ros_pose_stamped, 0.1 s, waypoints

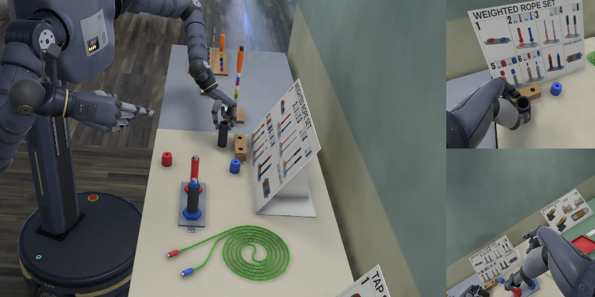R 456 -378 452, 25 89 -39, 97 -25 5, 71, tips 15 -12 123, 15 105 124, 6 43 74, -10 41 66, -22 39 60. L 511 179 88, 16 -45 -88, -94 -34 0, 16, tips 15 -25 124, 15 -67 125, 6 -44 68, -10 -40 60, -21 -40 55. Base. Camera 930 -1209 1024, -23 78 -58, 93 34 9
right_pose: {position: {x: 0.4562, y: -0.3778, z: 0.4520}, orientation: {x: -0.651, y: -0.519, z: -0.449, w: 0.323}}
right_gripper: {position: 0.0711}
right_thumb: {thumb_x: 0.0147, thumb_y: -0.0118, thumb_z: 0.1231}
right_index: {index_x: 0.0148, index_y: 0.1052, index_z: 0.1238}
right_middle: {middle_x: 0.0062, middle_y: 0.0434, middle_z: 0.0745}
right_ring: {ring_x: -0.0096, ring_y: 0.0406, ring_z: 0.0663}
right_little: {little_x: -0.0215, little_y: 0.0390, little_z: 0.0600}
left_pose: {position: {x: 0.5111, y: 0.1787, z: 0.0879}, orientation: {x: 0.792, y: -0.558, z: 0.204, w: 0.142}}
left_gripper: {position: 0.0155}
left_thumb: {thumb_x: 0.0149, thumb_y: -0.0247, thumb_z: 0.1243}
left_index: {index_x: 0.0154, index_y: -0.0668, index_z: 0.1254}
left_middle: {middle_x: 0.0064, middle_y: -0.0436, middle_z: 0.0681}
left_ring: {ring_x: -0.0096, ring_y: -0.0398, ring_z: 0.0604}
left_little: {little_x: -0.0211, little_y: -0.0397, little_z: 0.0550}
base: {forward: 0.0000, left: 0.0000, turn_left: 0.000}

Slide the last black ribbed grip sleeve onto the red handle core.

right_pose: {position: {x: 0.4556, y: -0.3782, z: 0.4519}, orientation: {x: -0.651, y: -0.519, z: -0.449, w: 0.323}}
right_gripper: {position: 0.0709}
right_thumb: {thumb_x: 0.0148, thumb_y: -0.0118, thumb_z: 0.1232}
right_index: {index_x: 0.0149, index_y: 0.1049, index_z: 0.1237}
right_middle: {middle_x: 0.0063, middle_y: 0.0434, middle_z: 0.0744}
right_ring: {ring_x: -0.0096, ring_y: 0.0407, ring_z: 0.0662}
right_little: {little_x: -0.0212, little_y: 0.0386, little_z: 0.0604}
left_pose: {position: {x: 0.5116, y: 0.1540, z: 0.1367}, orientation: {x: 0.790, y: -0.558, z: 0.208, w: 0.143}}
left_gripper: {position: 0.0005}
left_thumb: {thumb_x: 0.0160, thumb_y: -0.0393, thumb_z: 0.1206}
left_index: {index_x: 0.0171, index_y: -0.0529, index_z: 0.1215}
left_middle: {middle_x: 0.0064, middle_y: -0.0436, middle_z: 0.0651}
left_ring: {ring_x: -0.0096, ring_y: -0.0408, ring_z: 0.0574}
left_little: {little_x: -0.0211, little_y: -0.0407, little_z: 0.0530}
base: {forward: -0.0002, left: 0.0000, turn_left: 0.000}
